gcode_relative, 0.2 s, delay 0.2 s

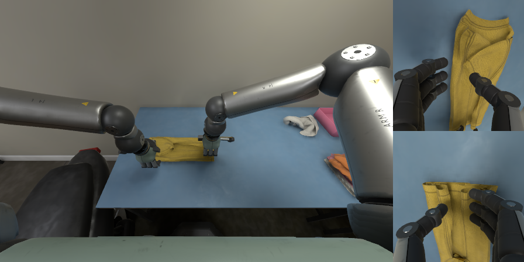R 509 -63 49, 26 0 -96, -96 0 -26, 34, tips 0 -27 145, 23 25 147, 0 25 146, -23 25 147. L 441 194 75, 33 0 -94, 94 0 33, 34, tips 0 27 145, 23 -25 147, 0 -25 147, -23 -25 147. Base. Head 0 49. Camera 133 1 602, 66 0 -75, 0 -100 0

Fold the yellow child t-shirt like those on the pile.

T1 G91 G1 X-8.4 Y-3.4 Z15.7 A0.5 B3.1 C-1.3 S33.5
T2 G91 G1 X1.3 Y-2.8 Z14.3 A0.7 B4.1 C-3.1 S34.1
